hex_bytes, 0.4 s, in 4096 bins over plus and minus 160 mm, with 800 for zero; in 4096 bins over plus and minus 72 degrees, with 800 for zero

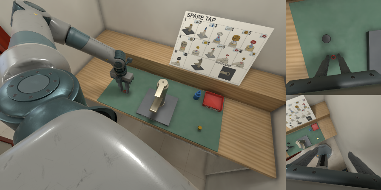R 417 -58 94, 12 99 -7, 54 -12 -83, 128. L -120 698 511, 0 100 0, 91 0 -41, 35. Base. Head 44 56. Camera 718, 0 83 56, 100 0 0

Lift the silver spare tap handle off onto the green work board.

8008008008008008000007FE8525E6800800800BA1800800800800800
